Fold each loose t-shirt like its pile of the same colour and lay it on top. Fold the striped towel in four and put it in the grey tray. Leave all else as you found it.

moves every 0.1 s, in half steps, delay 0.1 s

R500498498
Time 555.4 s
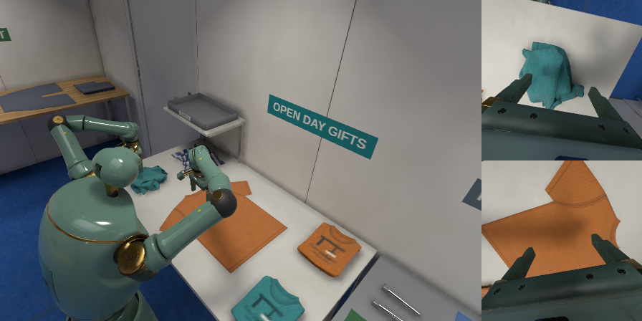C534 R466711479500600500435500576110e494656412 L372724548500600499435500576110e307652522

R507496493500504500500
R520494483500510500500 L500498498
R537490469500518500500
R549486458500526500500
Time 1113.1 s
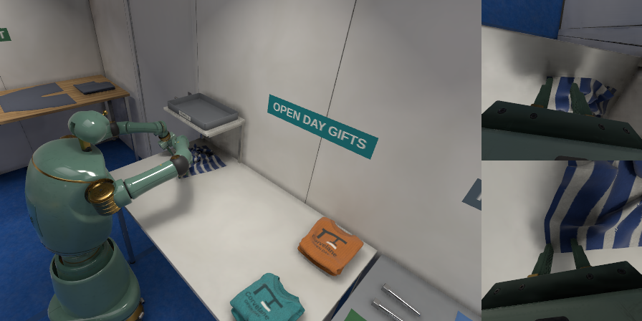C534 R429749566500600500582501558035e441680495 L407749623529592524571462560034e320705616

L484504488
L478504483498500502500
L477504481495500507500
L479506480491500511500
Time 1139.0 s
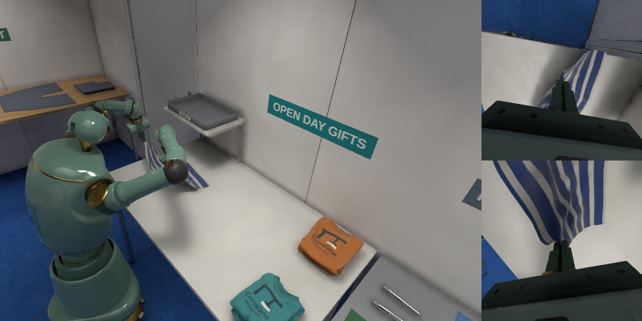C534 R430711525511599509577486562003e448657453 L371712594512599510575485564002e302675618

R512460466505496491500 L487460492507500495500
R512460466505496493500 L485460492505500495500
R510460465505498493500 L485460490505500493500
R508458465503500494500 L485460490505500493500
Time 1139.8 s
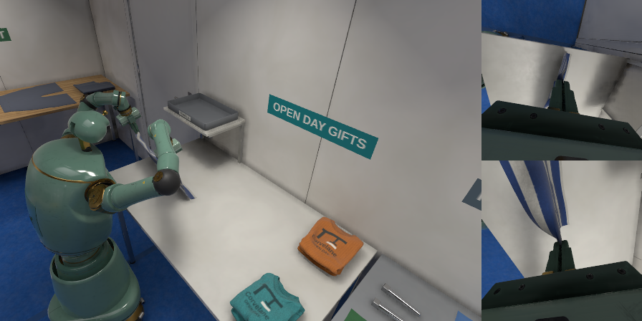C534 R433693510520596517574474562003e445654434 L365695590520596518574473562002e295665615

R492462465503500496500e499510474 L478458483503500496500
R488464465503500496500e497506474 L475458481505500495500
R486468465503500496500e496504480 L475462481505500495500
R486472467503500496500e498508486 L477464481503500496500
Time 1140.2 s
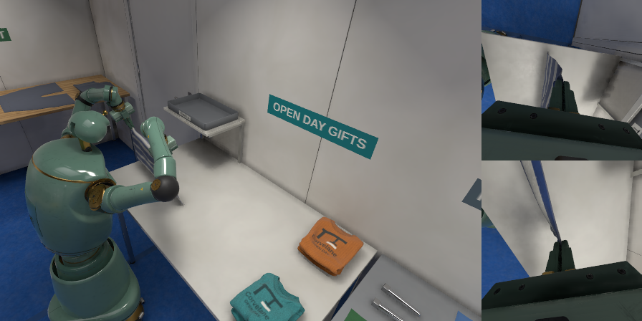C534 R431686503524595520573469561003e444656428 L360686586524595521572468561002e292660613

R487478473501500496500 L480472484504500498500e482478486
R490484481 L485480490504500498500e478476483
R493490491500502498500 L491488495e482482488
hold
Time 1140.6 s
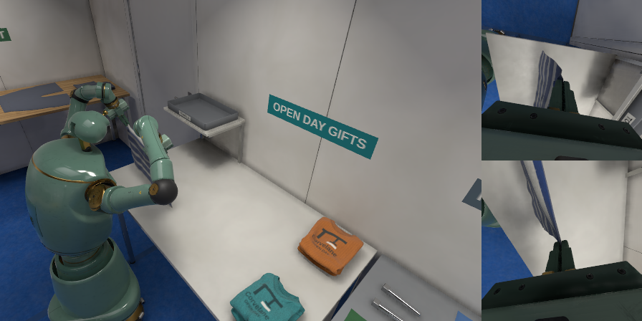C534 R429681498526594522572466561003e443657425 L357681583527594522572465561002e287655610

hold
R502502498
hold
hold
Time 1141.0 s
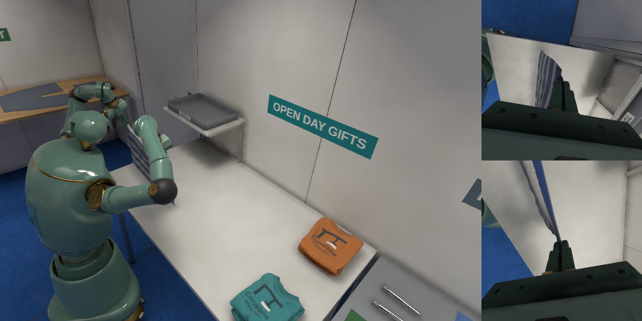C534 R429681498526594522572466560003e443657425 L357680583527594522572465561002e287654609

hold
hold
hold
hold
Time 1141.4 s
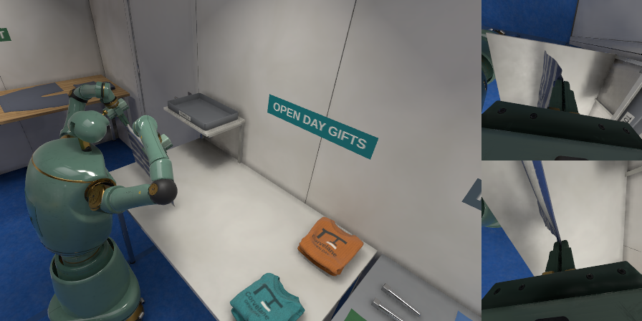C534 R429681498526594522572466560003e443657425 L357680583527594522572465561002e286654609

hold
hold
hold
hold
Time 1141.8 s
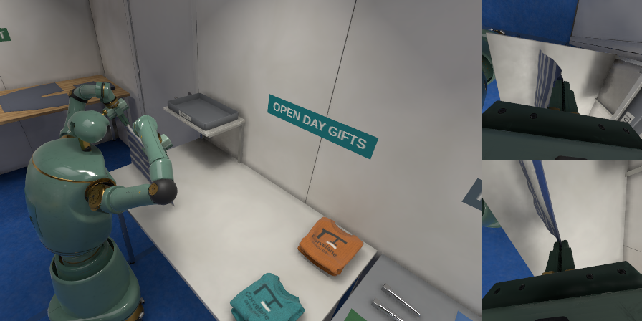C534 R429681498526594522572466560003e443657425 L357680583527594522572465561002e286654609

hold
hold
hold
hold
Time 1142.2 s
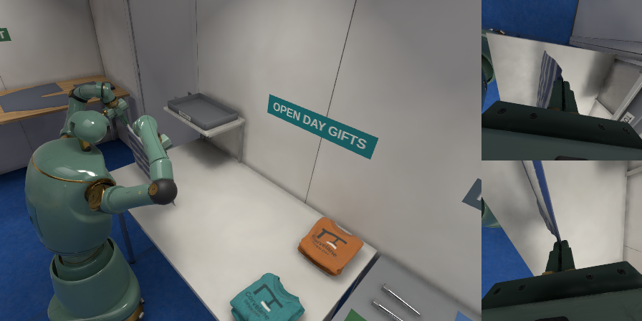C534 R429681498526594522572466560003e443657425 L357680583527594522572465561002e287654609

hold
hold
hold
hold
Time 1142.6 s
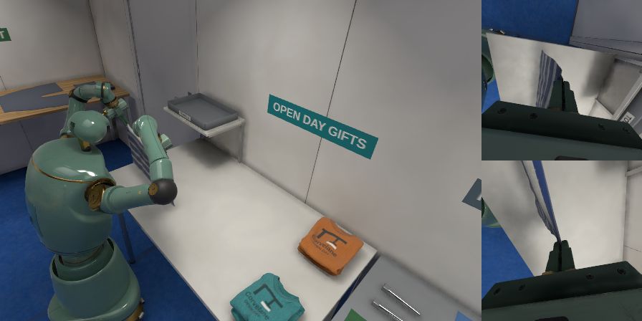C534 R429681498526594522572466560003e443657425 L357680583527594522572465561002e287654609

hold
hold
hold
hold
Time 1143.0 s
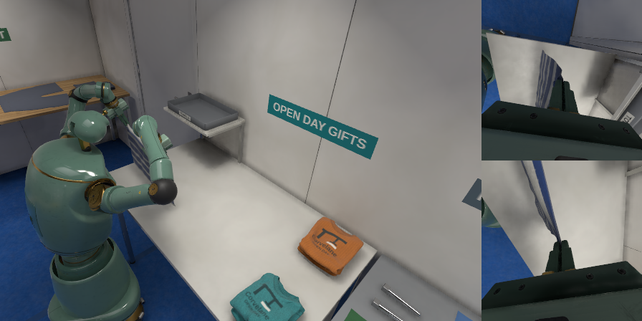C534 R429681498526594522572466560003e443657425 L357680583527594522572465561002e287654609

hold
hold
hold
hold
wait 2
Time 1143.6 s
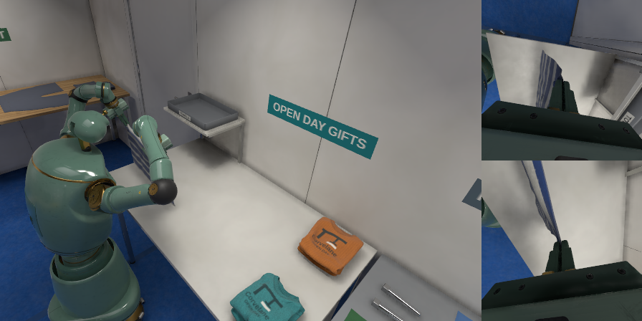C534 R429681498526594522572466560003e443657425 L357680583527594522572465561002e287654609

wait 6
R504508503 L503508506500500502500
R509518509498500500500 L509520509
R516530516 L518532512500498504500
R521536522498500502500 L522536517
R525538523496500502500 L527540521499500504500
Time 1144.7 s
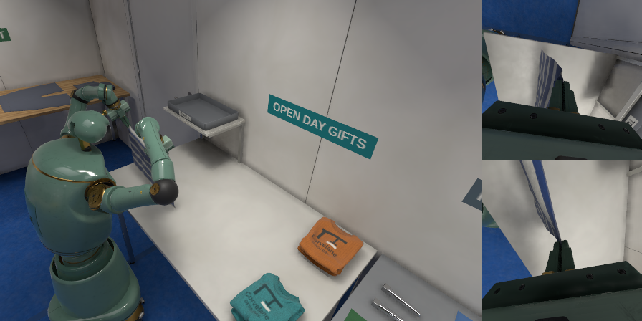C534 R430685500526594522572466561003e444658426 L359684584525594522572467561002e288656610

R529538527496500502500 L529542525
R534538530 L532540528498500502500
R536538530498500502500 L534538530498500502500
R536536530498500502500 L536536532498500502500
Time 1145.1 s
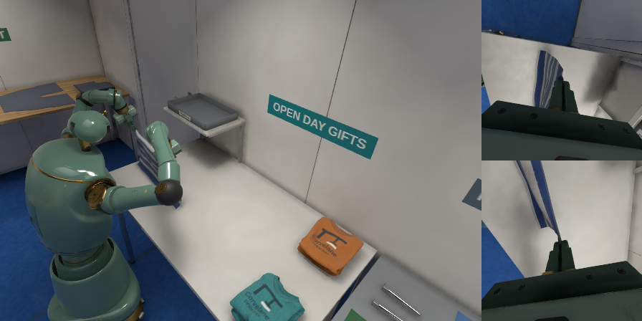C534 R436693506524595520573469562003e447662429 L365693589523595520573469561002e293661613

R536536530498500502500 L536536532498500502500
R536536530498500502500 L534538530498500502500
R536538530 L534538530
R536538530498500500500 L534538530500500502500
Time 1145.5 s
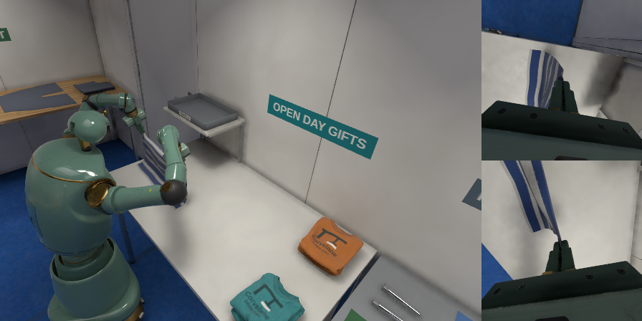C534 R444700512521596518573472562003e450665433 L373701595521596518573472562002e298667616

R536538530498500500500 L534538530
R536538530498500500500 L534538530498500502500
R536538530498500500500 L534538530
R536538528 L534540530
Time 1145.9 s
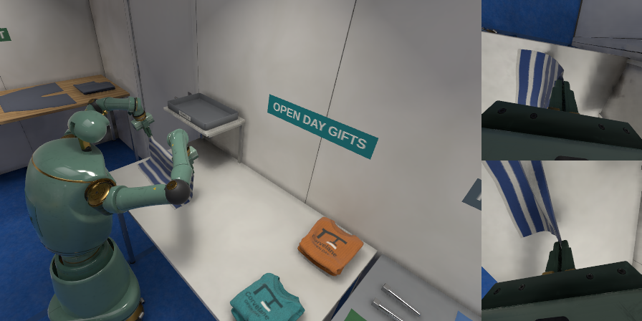C534 R452708518520596517573474563003e452668438 L380709602519597517574474562002e304672617

R536538528 L534540530500500500500
R534540528500500500500 L532540528
R534540528 L532542528
R534540528 L532542528
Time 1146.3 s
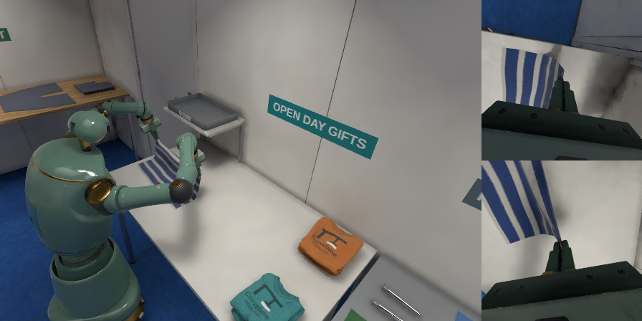C534 R459716525520597516574475563003e454672444 L387717608519597516574475562002e309678618

R534540528 L532540528
R531540526 L529540527
R529536523 L527538523
R525528519 L521530520
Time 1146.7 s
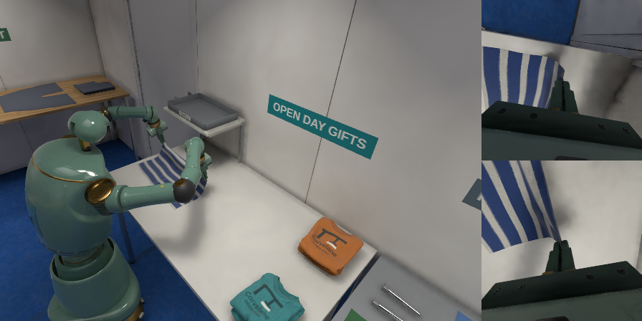C534 R466725531519597516574475563003e455676449 L394726613519597517574475562002e314684618

R518522514 L514522514
R509512507 L507512509
hold
hold
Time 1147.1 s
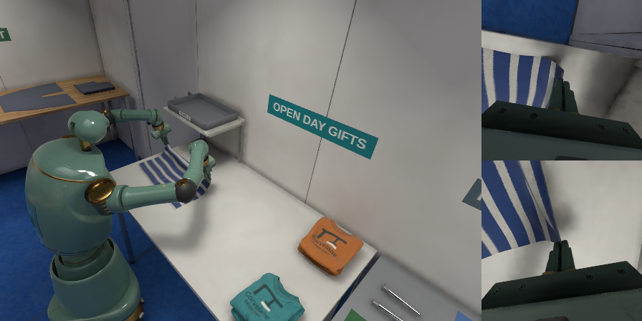C534 R470729534519597516574475563003e455679452 L397731617519597517574474562002e316687618

hold
hold
R491496491498500502500 L489496493498498502500
R480492484497500504500 L480492484497498504500
R471488477495502505500 L471488477495500507500
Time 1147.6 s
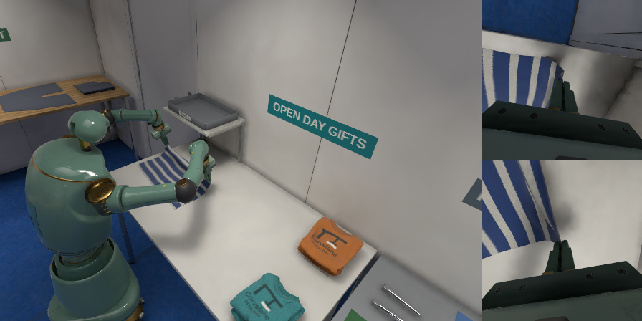C534 R469729533519597516574475563003e455679452 L397731616519597517574475563002e316687618

R464490472493502507500 L465490474493500509500
R460496469491500509500 L460496469491500509500
R455504465491500509500 L460504467491500509500
R455514465493500509500 L458514469493500509500
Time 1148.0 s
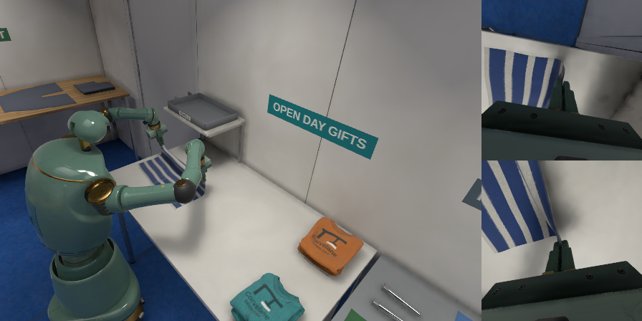C534 R462728528514598512575482563003e455677449 L390729611514598512575482564002e312685619

R458522467493500509500 L460524469493500509500
R460528467491500509500 L460530469493500511500
R460530467491500509500 L462532470493500511500
R460532469493500509500 L462532470493500509500
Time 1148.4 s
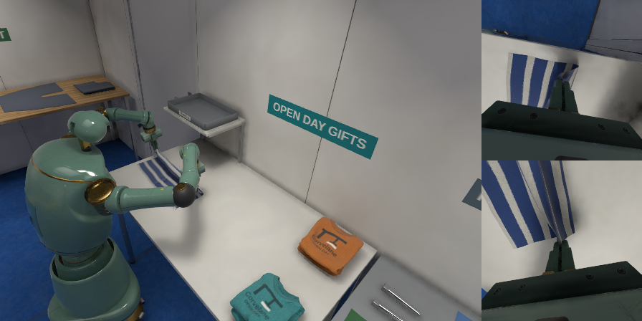C534 R453732521508599506576490564003e455679445 L382734604508599507576490565002e308685619

R462530470495500507500 L462530472493500507500
R464528472495500505500 L467530474495500507500
R469528474495500505500 L471530477495500507500
R475524479497500504500 L476524483
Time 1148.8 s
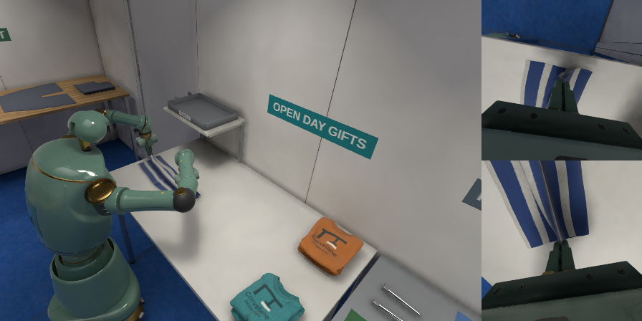C534 R445739515503600502577496564003e455682442 L374740598502600502576497565002e304688620

R482516486497500504500 L482518488496500502500
R489508491 L489508493498500502500
L496502497
hold
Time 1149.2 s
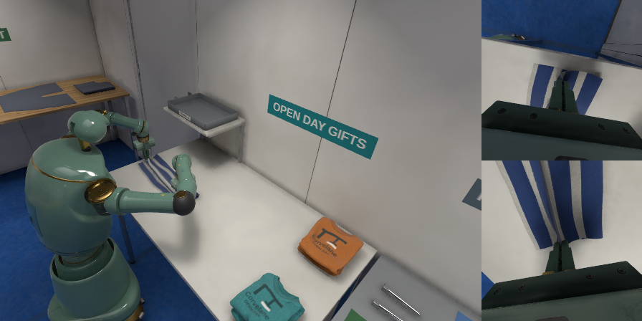C534 R441743511500600500577500564003e455684440 L370744595500600500576500565002e302690620

hold
hold
R500498500
hold
R500496500
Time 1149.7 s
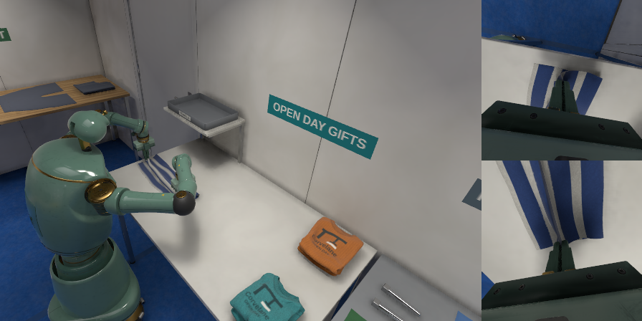C534 R441743511500600500577500564003e455684440 L370744595500600500576500565002e303690620

hold
hold
hold
R498502496 L498502498
R495506495 L496504497
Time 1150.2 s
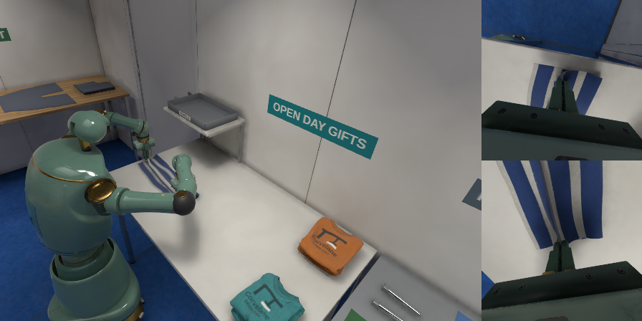C534 R441742512500600500577500564003e455684440 L370744595500600500576500565002e303690620

R493508493 L493508495
R491510491 L491510493500502500500
R489512489 L489512491
R489512489502500500500 L489512491
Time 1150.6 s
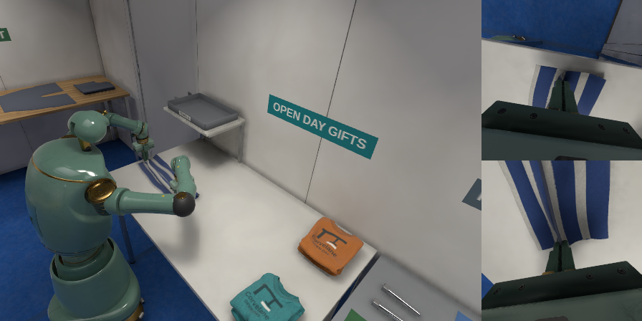C534 R440745510500600500577500564003e455685439 L369747594500600500576500564002e302691620

R491510491 L491510493
R495506493 L495506495
R498502496
hold
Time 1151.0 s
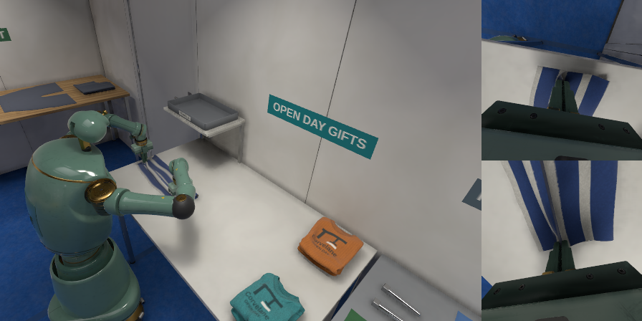C534 R438747509500600501577500564003e455686438 L368748592500600500576500564002e301692620

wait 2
R500498496502500498500 L496498500502500498500
R497496494503498496500 L494496501503500496500
R493494493505498491500 L494496499505500493500
R493494491507500489500 L494496499509500491500
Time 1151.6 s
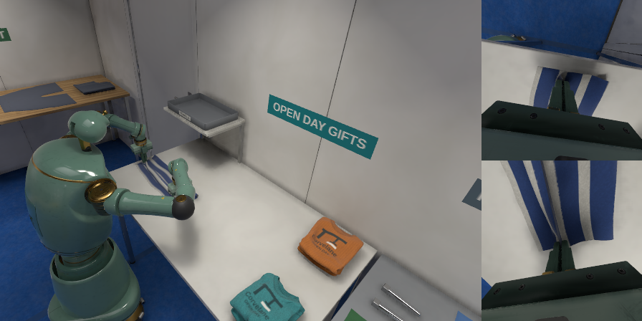C534 R438746508501600502576498565003e455686437 L367748592502600501576498564002e300692620

R495496491507500489500 L494498497509500491500
R495500493507500491500 L494498497509500491500
R495508495 L496506499
R497512494 L496512499
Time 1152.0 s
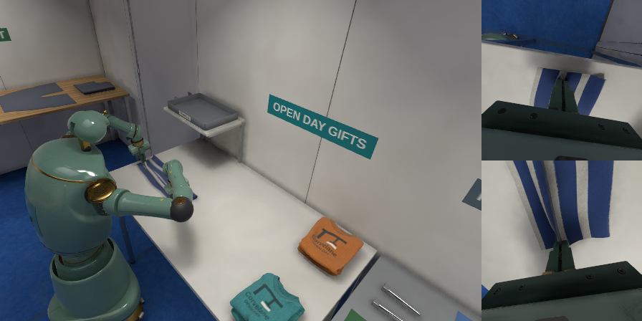C534 R436746507509599507575489565003e455686434 L366748592509599507576489564002e297692620

R498510496500500498500 L496510500
hold
hold
hold
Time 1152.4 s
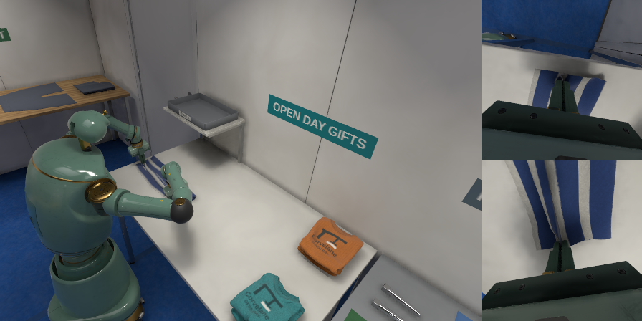C534 R436747506510599508575487565003e455687433 L366750592509599507576488564002e296694620

R502504498493500505500 L500502500497500504500
R500504498489502511500 L500504500493500511500
R500504500488502514500 L500506500492500513500
R500504498487500512500 L500504498492500513500
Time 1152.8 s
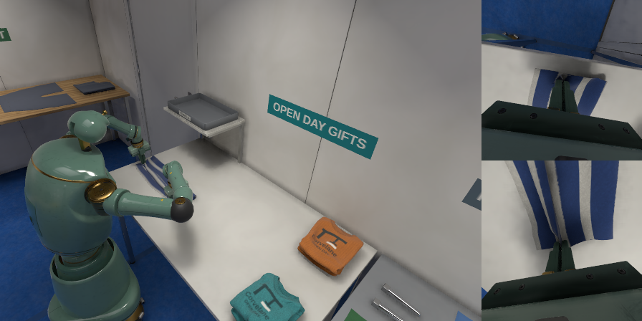C534 R436748506506600505576492565003e455687435 L366750592506600505576492564002e297693620

R500502498493500507500
L500502500498500502500
hold
R500502498498500500500
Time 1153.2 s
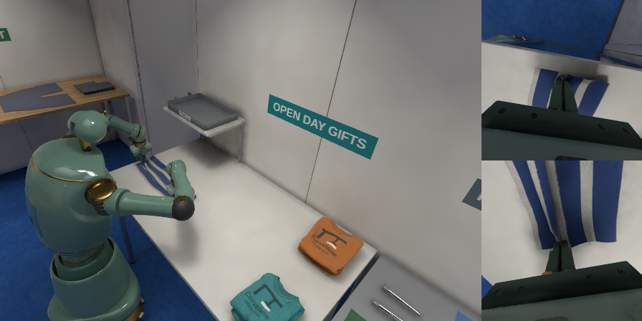C534 R436748507500600500576500565003e455687437 L366750591500600501576499565002e300693620

hold
L498500500
hold
hold
L500502500500500502500
